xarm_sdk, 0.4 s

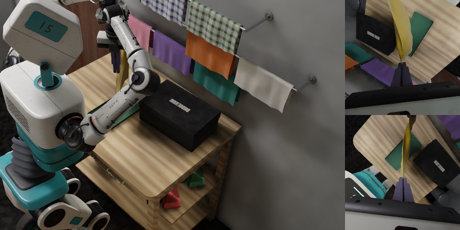R 348 -43 345, 4 1 -100, 70 -72 2, 2. L 492 104 343, 30 -13 -94, -64 71 -30, 3. Base. Camera -470 -1209 1480, 50 51 -70, 75 -65 7
right.set_servo_cartesian([347.5, -43.4, 345.5, 178.8, -2.2, 44.3])
right.set_gripper_position(13)
left.set_servo_cartesian([491.8, 104.2, 343.4, -162.3, 7.5, -135.4])
left.set_gripper_position(17)
base.move(0.0, 0.0, 0.0)

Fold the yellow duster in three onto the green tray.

right.set_servo_cartesian([339.3, -30.7, 336.6, 184.3, -2.4, 31.9])
right.set_gripper_position(0)
left.set_servo_cartesian([510.9, 82.4, 335.4, -163.1, 9.2, -147.8])
left.set_gripper_position(34)
